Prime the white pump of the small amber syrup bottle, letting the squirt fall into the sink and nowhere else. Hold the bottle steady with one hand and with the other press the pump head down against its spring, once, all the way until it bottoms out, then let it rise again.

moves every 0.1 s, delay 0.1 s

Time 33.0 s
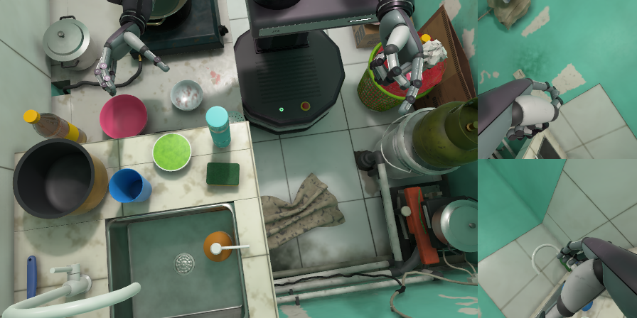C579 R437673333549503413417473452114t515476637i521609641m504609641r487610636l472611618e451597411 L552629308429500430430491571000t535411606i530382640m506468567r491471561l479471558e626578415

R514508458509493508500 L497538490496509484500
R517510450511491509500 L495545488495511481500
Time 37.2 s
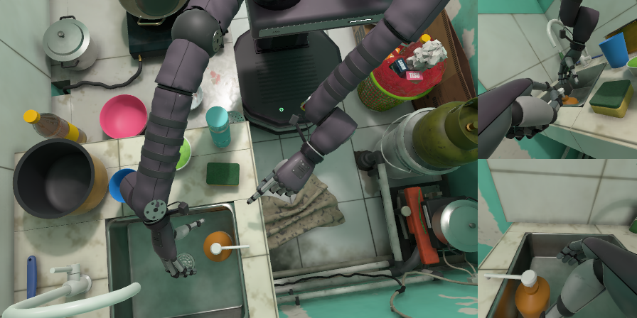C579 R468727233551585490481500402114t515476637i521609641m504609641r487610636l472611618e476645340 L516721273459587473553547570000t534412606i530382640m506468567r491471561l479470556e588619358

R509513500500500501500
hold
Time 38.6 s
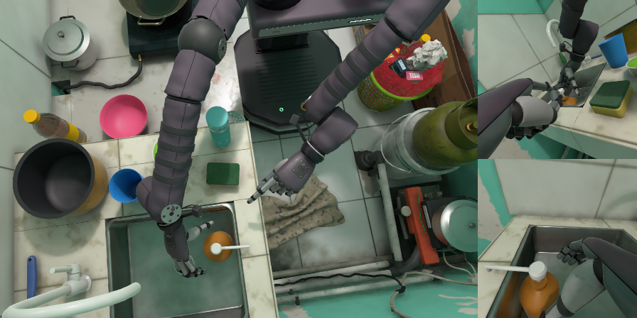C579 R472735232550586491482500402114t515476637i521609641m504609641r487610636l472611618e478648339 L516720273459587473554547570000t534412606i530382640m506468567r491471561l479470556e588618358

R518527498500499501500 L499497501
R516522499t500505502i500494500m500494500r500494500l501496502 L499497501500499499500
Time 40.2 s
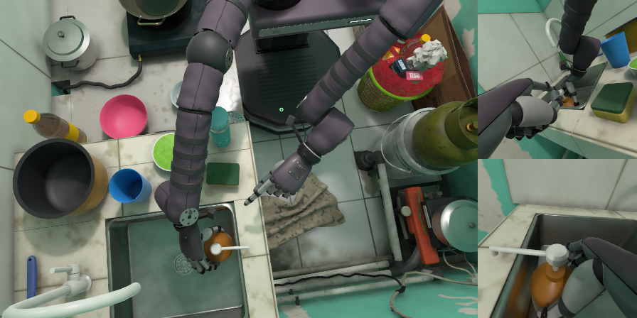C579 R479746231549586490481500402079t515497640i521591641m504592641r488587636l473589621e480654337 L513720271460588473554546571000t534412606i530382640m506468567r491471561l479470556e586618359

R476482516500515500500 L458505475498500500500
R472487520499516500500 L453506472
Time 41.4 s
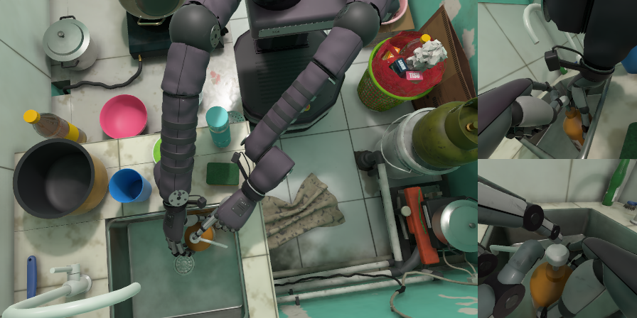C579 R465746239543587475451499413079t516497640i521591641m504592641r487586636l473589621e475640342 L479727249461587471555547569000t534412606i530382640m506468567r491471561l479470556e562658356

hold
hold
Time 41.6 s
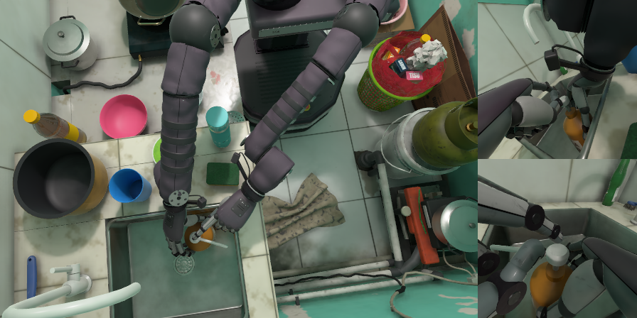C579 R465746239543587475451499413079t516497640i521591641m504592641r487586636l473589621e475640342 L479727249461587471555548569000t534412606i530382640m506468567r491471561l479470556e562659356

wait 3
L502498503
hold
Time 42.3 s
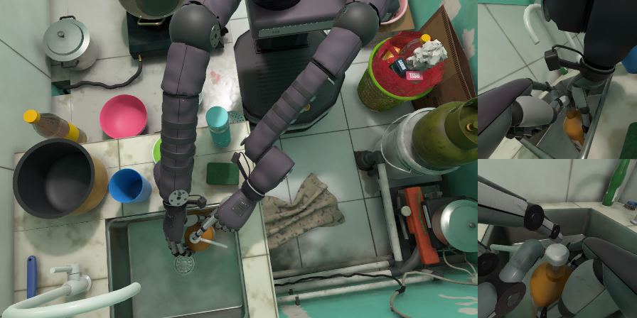C579 R465746239543587475452499413079t516497640i521591641m504592641r487586636l473589621e475640342 L479727249461587470554548569000t534412606i530382640m506468567r491471561l479470556e562659356

hold
L500504501
L499511501
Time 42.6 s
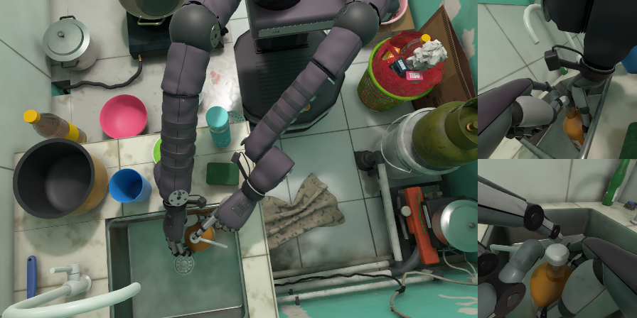C579 R465746239543587475451499413079t516497640i521591641m504592641r487586636l473589621e475640342 L479727249461587470554548569000t534412606i530382640m506468567r491471561l479470556e562659356

L500519501
L501523502
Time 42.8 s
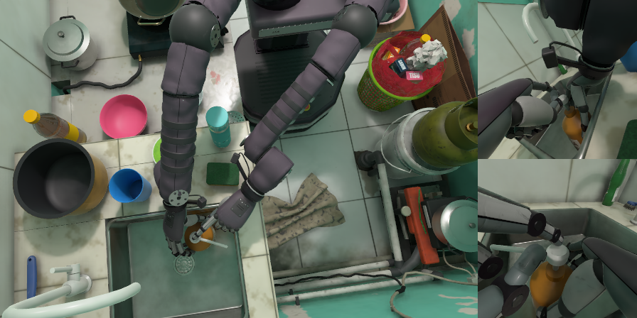C579 R465746239543587475451499413079t516497640i521591641m504592641r487586636l473589621e475640342 L478729249461587471555548569000t534412606i530382640m506468567r491471561l479470556e561661356

Rt499527500 L503524503
L504524504
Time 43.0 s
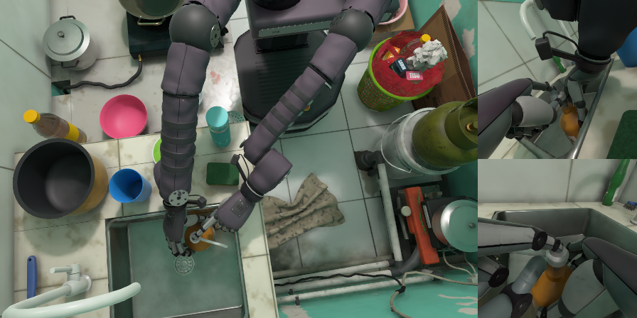C579 R465746239543587475451499413079t516497640i521591641m504592641r487586636l473589621e475640342 L478733249461587470554548569000t534412606i530380640m506468567r491471561l479470556e561665356

L504523505
L503521505
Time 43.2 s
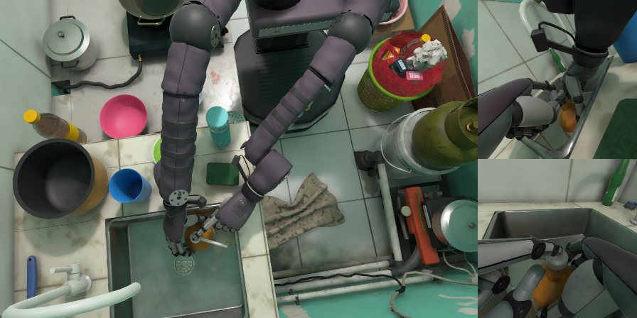C579 R465746239543587475451499413079t516497641i521591641m504592641r487586636l473589621e475640342 L479735249460586469554550568000t534412606i532376638m506468567r491471561l479470556e561668357

L503517505i497507503
Li497508503
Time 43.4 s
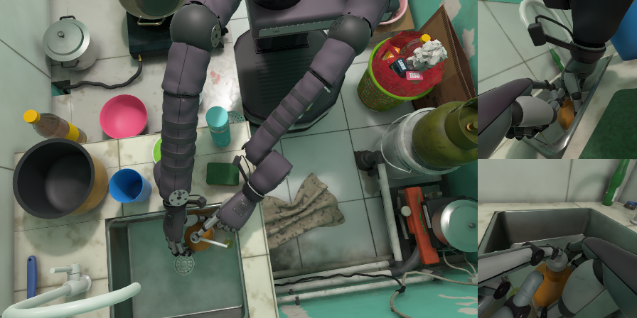C579 R465746239543587475451500413079t516497641i521591641m504592641r487586636l473589621e475641341 L479738249458585468553551567000t534412606i533372635m506468567r491471561l479470556e562671357

Li495513506
Li494516507
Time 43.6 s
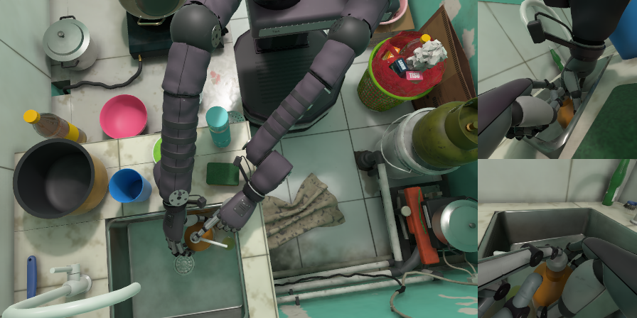C579 R465746239543587476451500413079t516497641i521591641m504592641r487586636l473589621e475641341 L479738249458585468553552567000t534412606i533371635m506468567r491471561l479470556e562672356

Rt498526499r501497500 Li494519508
hold
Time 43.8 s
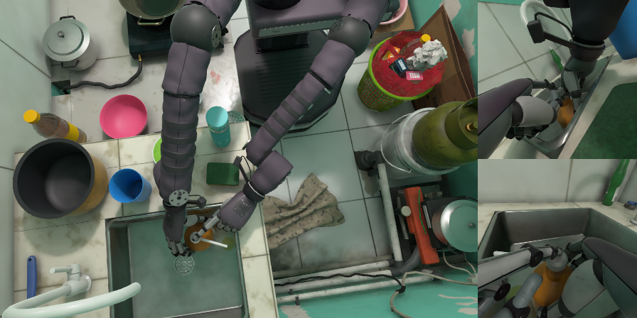C579 R465746239543587475451500413079t516497641i521591641m504592641r487586636l473589621e475641341 L479738249458585468553552567000t534412606i533371635m506468567r491471561l479470556e562672356

Li494521508
Li493522508
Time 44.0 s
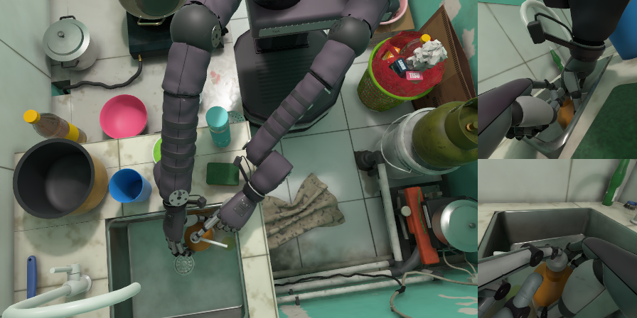C579 R465746239543587475451500413079t515497640i521591641m504592641r488587636l473589621e475641341 L479738249458585467553552567000t534412606i532372636m506468567r491471561l479470556e562672356

L502502505i493524509
L501490505i493525509
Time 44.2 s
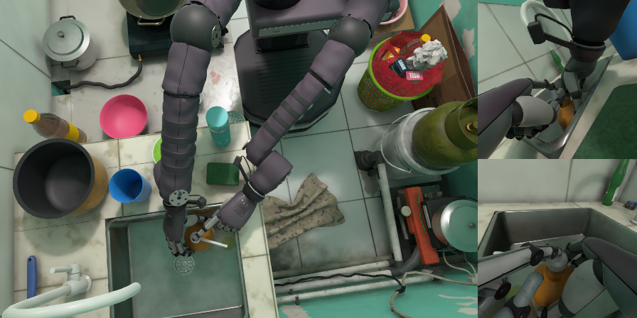C579 R465746239543587475451500413079t515497640i521591641m504592641r488587636l473589621e475641341 L478738249458584467553552567000t534412606i532373636m506468567r491471561l479470556e562672356

L500479504i493526509
L500473503
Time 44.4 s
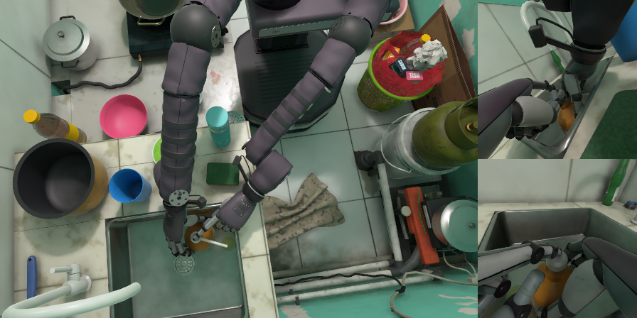C579 R465746239543587475451500413079t515497640i521591641m504592641r488586636l473589621e475641341 L478736249458585468553552567000t534412606i530378638m506468567r491471561l479470556e562670356

R500500502t499513501i500491500m500495500r500498500 L503474505i496521505
Rt500501500i500501500m500501500r500501500 L509478509
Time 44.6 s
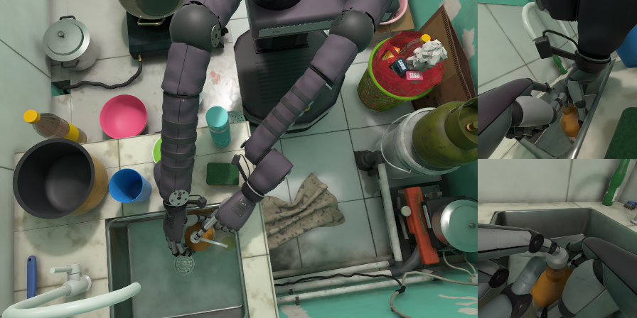C579 R465746239543587475451500413080t515497640i521591641m504592641r488586636l473589621e475640342 L478731249459586469554550568000t534412606i526389643m506468567r491471561l479470556e562666356

Rt500498500i500502500m500502500r500502500l500502500 L518481515i499513502
R501500501t500496500i500504500m500504500r500505500l500505500 L528482521i501500500
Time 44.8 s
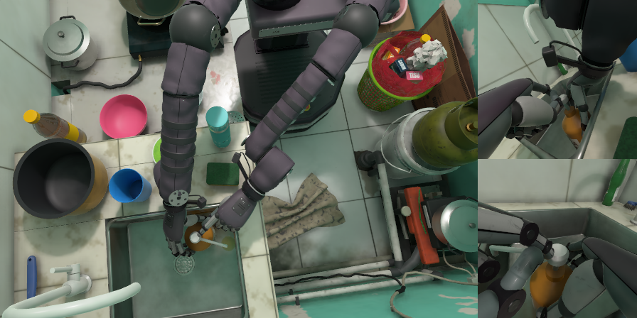C579 R465746239543587476451500413082t516495640i521592641m504593641r488587636l473589621e475640342 L479728250460587470554549568000t534412606i525400644m506468567r491471561l479470556e562660356

R500494500t499489500i499510500m500510500r500516500l500514500 L535482525i504487497e516438503
R498485498t500482497i500517499m500516499r500522500l500517499 L540484527i504483496e521442504
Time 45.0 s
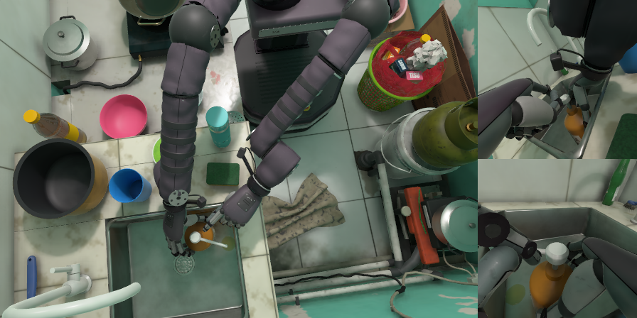C579 R465746239543587476451500413087t515493640i521595641m504595641r488590636l473593621e474640342 L483725253460587470554549569000t534412606i525400645m506468567r491471561l479470556e564651356

R495471496i500513500 L542486527i503486496
R492458495m500506500 L542487527i501493498
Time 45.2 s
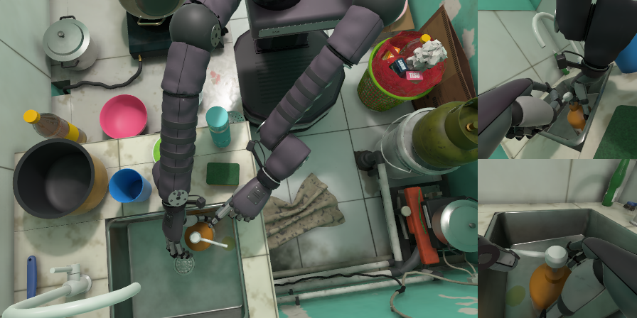C579 R464744239543587476451500413111t515481639i521607641m504606641r488607637l472607620e475640342 L490723257461587470554549569000t534412606i528388642m506468567r491471561l479470556e567640357

R490449494499500499500l500503499 L542487526
R489445495498499499500 L542487526
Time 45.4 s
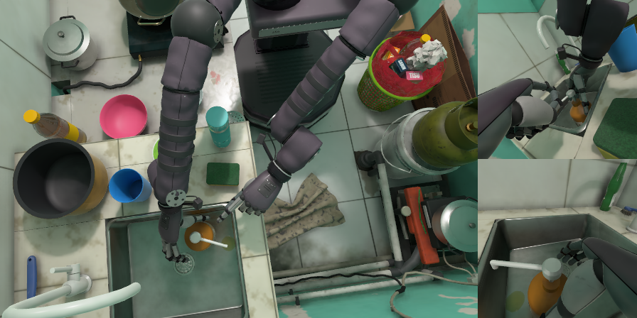C579 R463738237543587475451500413114t515476637i521610641m504610640r488610636l472608620e476637342 L497721261461587470554548569000t534412606i529383640m506468567r491471561l479470556e571632357

R489444496496499498500 L541487524
R489444497495499498500 L538488523
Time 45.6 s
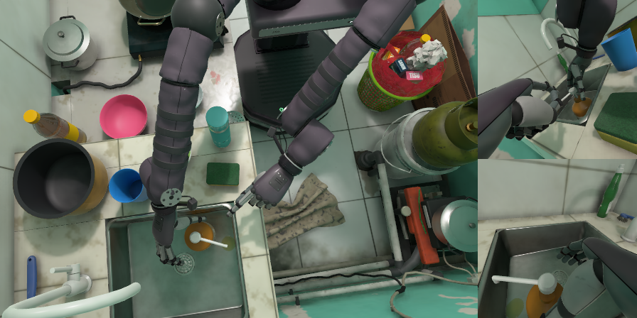C579 R461729236544586475452499412114t515476637i521610641m504609641r488611636l472611618e477633343 L504719265461587470554548569000t534412606i529383640m506468567r491471561l479470556e575626358

R490446499495499498500 L533489520
R490448500495498498500 L528490517
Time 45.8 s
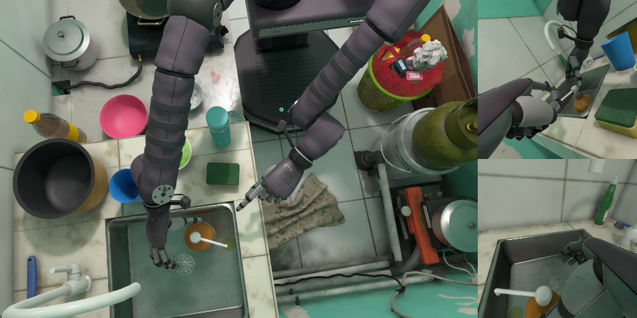C579 R459720236545585472452497412114t515476637i521610641m504609641r488611636l472611618e476629345 L510717269461587470554548569000t534412606i529383640m506468567r491471561l479470556e580620359

R491453500496498498500l500499501 L521492512
R492460501496498498500
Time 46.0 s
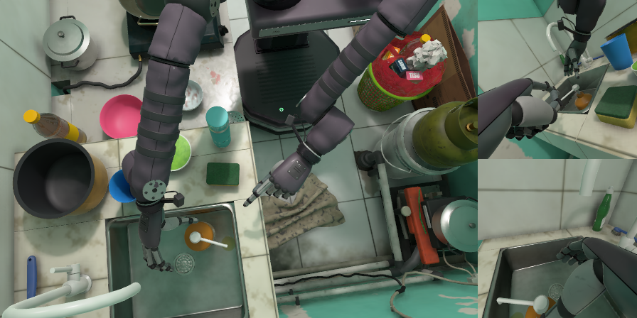C579 R458712235547584471453495412114t515476637i521610641m504609641r488611636l472611618e475625347 L514716271461587470554548569000t534412606i529383640m506468567r491471561l479470556e584617360

R495470501l500500501
hold
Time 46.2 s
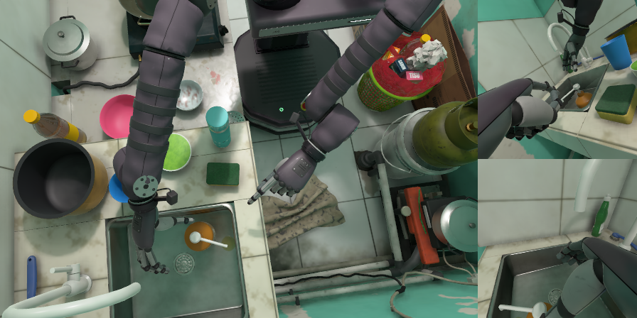C579 R456705235548582470454494411114t515476637i521610641m504609641r488611636l472610619e474622349 L516715272461587470554548569000t534412606i529383640m506468567r491471561l479470556e586615361

R500491501
hold
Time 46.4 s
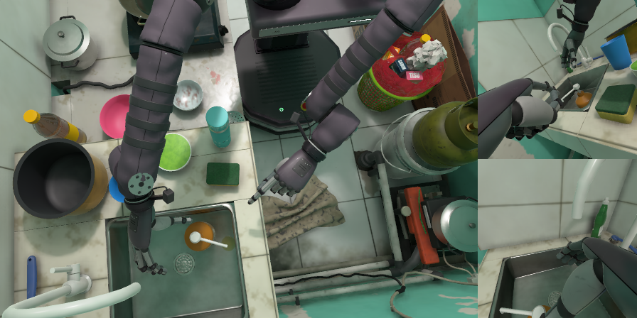C579 R456703235548582469454493411114t515476637i521610641m504609641r488611636l472610619e474621350 L516715272461587470554548569000t534412606i529383640m506468567r491471561l479470556e587615361

hold
hold
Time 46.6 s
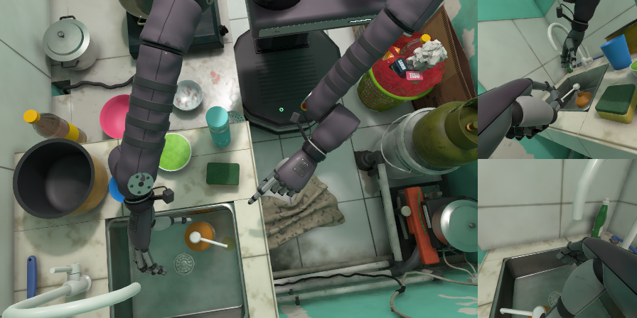C579 R456702235548582469454493411114t515476637i521610641m504609641r488611636l472610619e474621350 L516715272461587470554548569000t534412606i529383640m506468567r491471561l479470556e587615361

hold
hold
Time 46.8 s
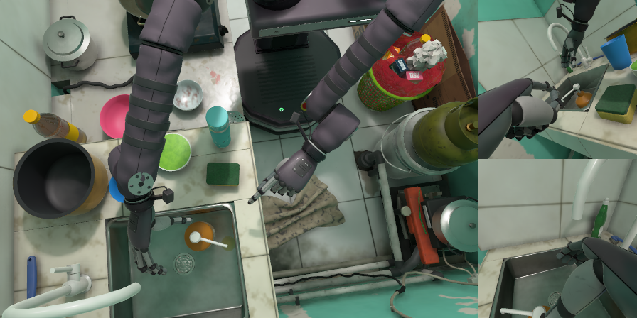C579 R456702235548582469454493411114t515476637i521610641m504609641r488611636l472610619e474620350 L516715272461587470554548569000t534412606i529383640m506468567r491471561l479470556e587615361

hold
L501500500
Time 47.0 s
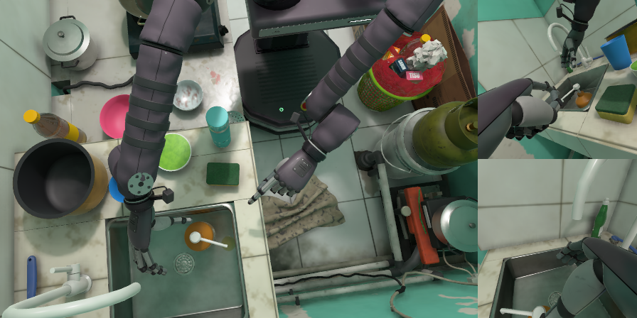C579 R456702235548582469454493411114t515476637i521610641m504609641r488611636l472610619e474620350 L516715272461587470554548569000t534412606i529383640m506468567r491471561l479470556e587615361

hold
hold
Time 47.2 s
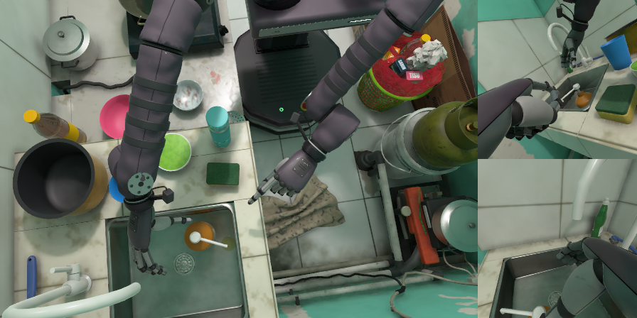C579 R456702235548582469454493411114t515476637i521610641m504609641r488611636l472610619e474621350 L516716272461587470554548569000t534412606i529383640m506468567r491471561l479470556e587615360

hold
hold
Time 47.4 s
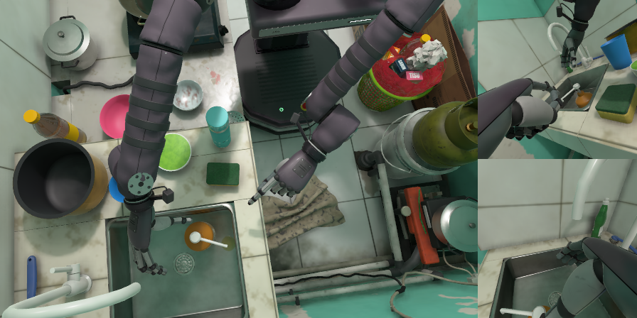C579 R456702235548582469454493411114t515476637i521610641m504609641r488611636l472610619e474621350 L516716272461587470554548569000t534412606i529383640m506468567r491471561l479470556e587615360

hold
hold
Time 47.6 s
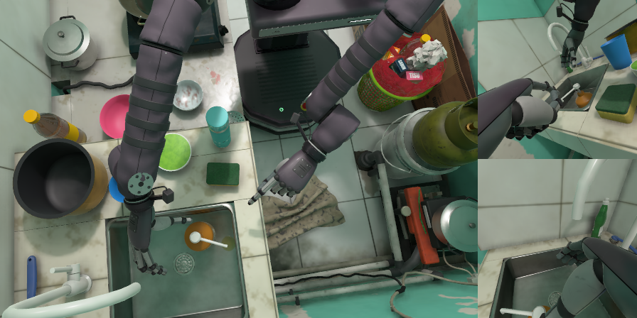C579 R456702235548582469454493411114t515476637i521610641m504609641r488611636l472610619e474621350 L516716272461587470554548569000t534412606i529383640m506468567r491471561l479470556e587615360

hold
hold
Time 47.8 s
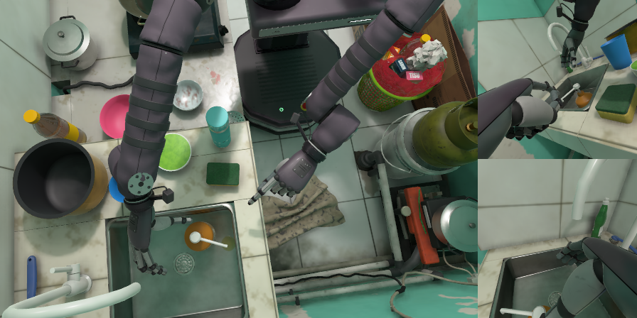C579 R456702235548582469454493411114t515476637i521610641m504609641r488611636l472610619e474621350 L516716272461587470554548569000t534412606i529383640m506468567r491471561l479470556e587615360

hold
hold
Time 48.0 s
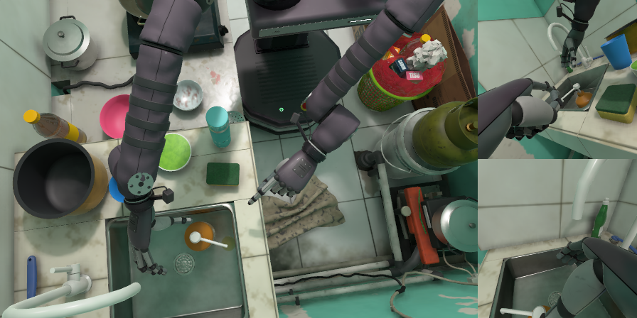C579 R456702235548582469454493411114t515476637i521610641m504609641r488611636l472610619e474621350 L516716272461587470554548569000t534412606i529383640m506468567r491471561l479470556e587615360

hold
hold
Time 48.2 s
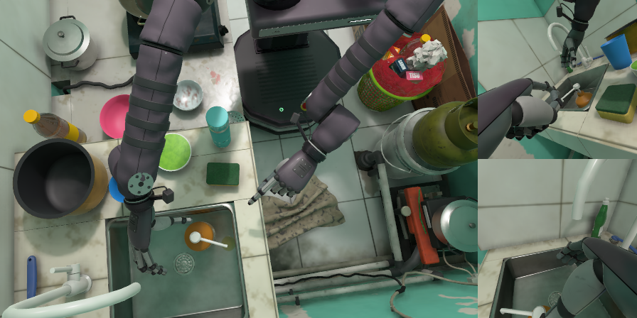C579 R456702235548582469454493411114t515476637i521610641m504609641r488611636l472610619e474621350 L516716272461587470554548569000t534412606i529383640m506468567r491471561l479470556e587615360

hold
hold
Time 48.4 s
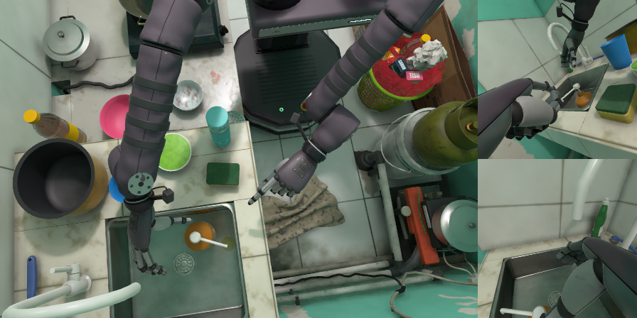C579 R456702235548582469454493411114t515476637i521610641m504609641r488611636l472610619e474621350 L516716272461587470554548569000t534412606i529383640m506468567r491471561l479470556e587615360

hold
hold
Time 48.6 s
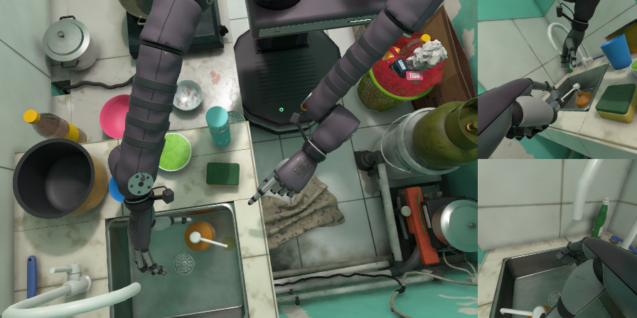C579 R456702235548582469454493411114t515476637i521610641m504609641r488611636l472610619e474621350 L516716272461587470554548569000t534412606i529383640m506468567r491471561l479470556e587615360

hold
hold
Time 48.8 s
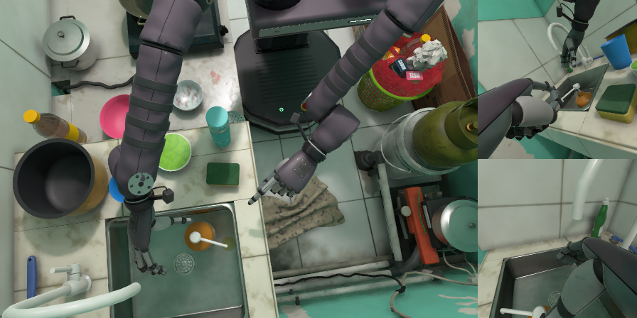C579 R456702235548582469454493411114t515476637i521610641m504609641r488611636l472610619e474621350 L516716272461587470554548569000t534412606i529383640m506468567r491471561l479470556e587615360

hold
hold
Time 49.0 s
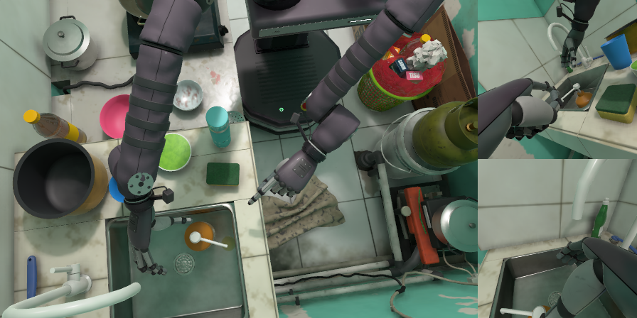C579 R456702235548582469454493411114t515476637i521610641m504609641r488611636l472610619e474621350 L516716272461587470554548569000t534412606i529383640m506468567r491471561l479470556e587615360

hold
hold
